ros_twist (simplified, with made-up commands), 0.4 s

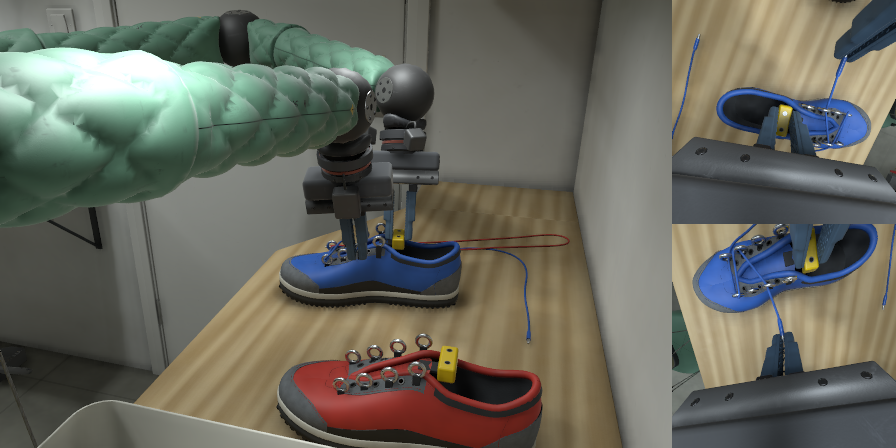R 775 114 126, 8 18 -98, 100 3 9, 4. L 827 212 113, 1 -34 -94, -100 -1 0, 18. Base. Camera 863 -610 467, -15 91 -38, 99 15 -1

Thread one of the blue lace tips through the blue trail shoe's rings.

right_twist: {linear: {x: -0.007, y: -0.111, z: 0.107}, angular: {x: -0.40, y: -0.24, z: 0.15}}
right_gripper: {position: 0.000}
left_twist: {linear: {x: 0.000, y: 0.000, z: 0.000}, angular: {x: 0.00, y: 0.00, z: 0.00}}
left_gripper: {position: 0.000}
cmd_vel: {linear: {x: 0.000, y: 0.000}, angular: {z: 0.000}}
